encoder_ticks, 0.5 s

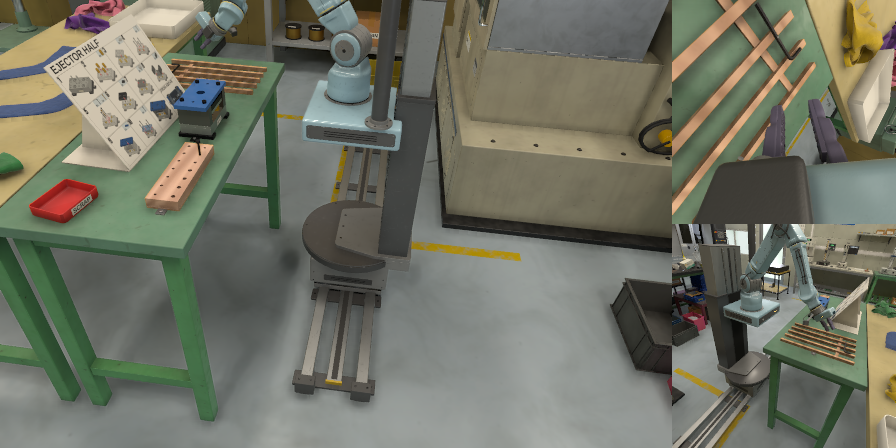R joints 15 35 -1 118 -17 -20 -55, 620 -137 931, 69 -9 -72, 66 -34 67, 25. Torso joints 515. Base. Camera -94 1620 1597, 8 -77 -63, -99 -14 4
2217,2441,2037,3391,1857,1823,1422,25,515,0,0,2048

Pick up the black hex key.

2187,2605,1979,3313,1928,1456,1344,25,515,0,0,2048
